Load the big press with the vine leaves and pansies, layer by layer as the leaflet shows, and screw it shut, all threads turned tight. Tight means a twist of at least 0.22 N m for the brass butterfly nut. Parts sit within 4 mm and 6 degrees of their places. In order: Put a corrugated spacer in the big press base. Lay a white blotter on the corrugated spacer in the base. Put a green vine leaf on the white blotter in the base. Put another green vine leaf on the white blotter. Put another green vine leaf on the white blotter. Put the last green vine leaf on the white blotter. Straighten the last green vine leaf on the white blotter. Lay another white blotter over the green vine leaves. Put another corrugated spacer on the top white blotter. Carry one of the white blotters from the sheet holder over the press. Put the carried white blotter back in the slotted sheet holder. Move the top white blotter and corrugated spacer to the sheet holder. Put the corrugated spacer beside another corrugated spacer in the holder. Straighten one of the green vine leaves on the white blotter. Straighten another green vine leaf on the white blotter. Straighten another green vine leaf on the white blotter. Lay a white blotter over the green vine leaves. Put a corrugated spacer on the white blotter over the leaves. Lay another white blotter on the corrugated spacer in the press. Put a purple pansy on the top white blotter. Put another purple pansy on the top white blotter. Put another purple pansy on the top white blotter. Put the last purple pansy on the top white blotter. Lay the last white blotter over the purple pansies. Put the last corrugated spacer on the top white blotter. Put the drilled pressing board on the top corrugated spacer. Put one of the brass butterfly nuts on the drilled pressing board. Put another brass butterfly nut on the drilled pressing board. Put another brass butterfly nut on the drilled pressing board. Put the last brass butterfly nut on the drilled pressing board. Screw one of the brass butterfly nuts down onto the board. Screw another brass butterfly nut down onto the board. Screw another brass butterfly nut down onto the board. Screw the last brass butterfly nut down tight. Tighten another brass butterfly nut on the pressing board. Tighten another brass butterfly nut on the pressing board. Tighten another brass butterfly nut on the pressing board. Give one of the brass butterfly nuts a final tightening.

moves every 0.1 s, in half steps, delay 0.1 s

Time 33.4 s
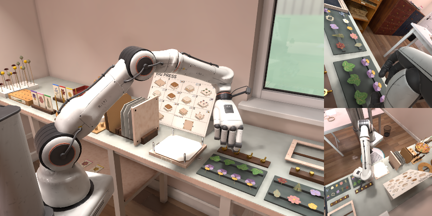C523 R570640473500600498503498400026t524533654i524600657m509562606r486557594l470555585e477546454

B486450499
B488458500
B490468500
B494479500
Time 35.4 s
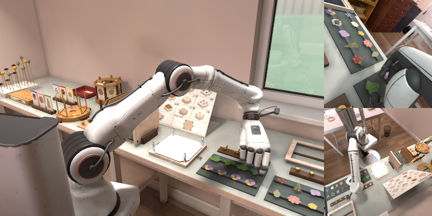C523 R591657461500600497494497400026t524533654i524600657m509562606r486557594l470555585e507555443

R497520500
R499508499500500500500
hold
hold
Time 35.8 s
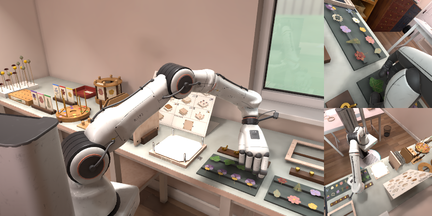C523 R591662462501600497493497400026t524533654i524600657m509562606r486557594l470555585e508558444

hold
Rt500508501i500495500
hold
Rt501506500i501495500
Ri501495500
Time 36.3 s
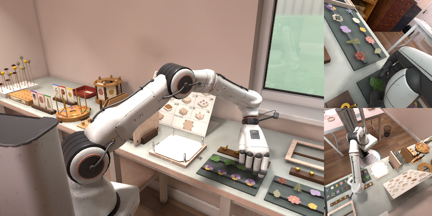C523 R591662462501600497493497400018t524540655i524596657m509562606r486557594l470555585e508558444

Ri501495500
Rt500501500i500499500
Rt500499500i500499499m500500498r500500499l500500499
Rm500500496r500500497l500500497
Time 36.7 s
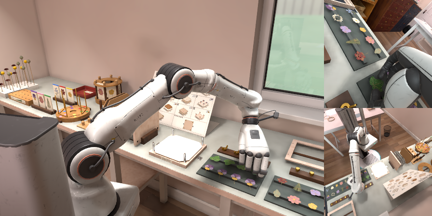C523 R591662462501600497493497400016t525540655i525593657m509562606r486557594l470555585e508558444

Rt500500499i500497499m500500496r500500496
Rm500500496r500500496l501501497
Rr500501497
Rt500501500i500498500m500500498l501501498
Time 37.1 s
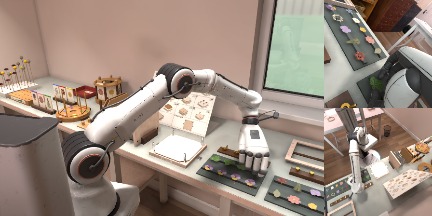C523 R591662462501600497493497400015t524540654i525591656m509562601r486557590l470556581e508558444

R496496498l500500499
R496492498t500501500
R497486500t500502500i500498500
R499476501
